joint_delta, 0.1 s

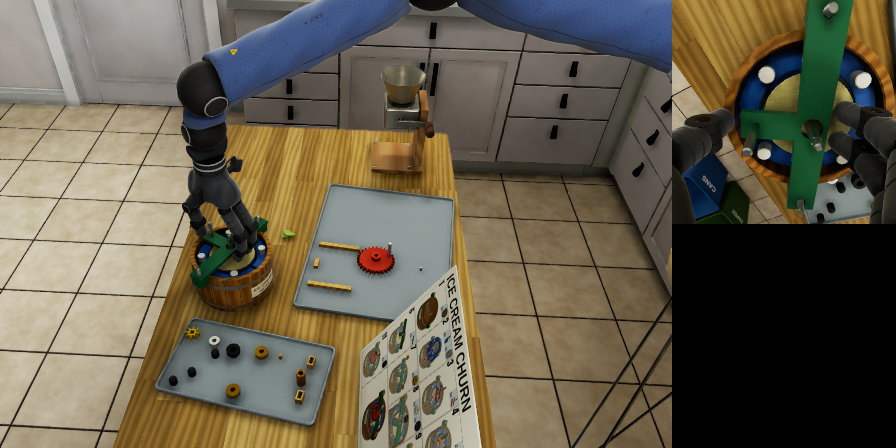R joints 97 19 -120 62 -67 19 -23, 977 -178 115, 0 2 -100, -93 36 1, 89, tips 0 -57 177, 15 54 178, -15 54 178. Torso joints 871. Base. Camera 581 627 947, 14 -73 -67, -98 -20 1

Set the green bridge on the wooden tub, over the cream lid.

R512502504505488506499501t500500500i500500500m500500500 B500500500
